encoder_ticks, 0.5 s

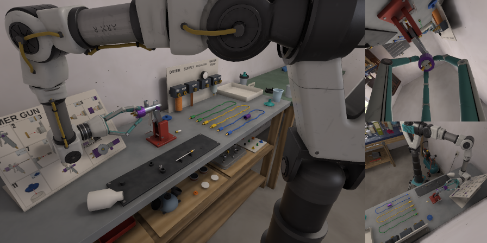R joints -11 93 -86 82 125 -90 142, -300 -578 185, -83 56 1, -25 -37 90, 44, tips 0 -28 199, 25 15 200, -24 14 199. Torso joints 502. Base. Camera 387 -222 530, -86 -20 -46, -22 98 -2
1925,3101,1065,2986,3472,1026,3658,44,0,-28,199,25,15,200,-24,14,199,502,0,0,2048

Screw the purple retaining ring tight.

1925,3106,1063,2991,3474,1034,2894,49,0,-31,199,27,16,200,-27,15,199,502,0,0,2048
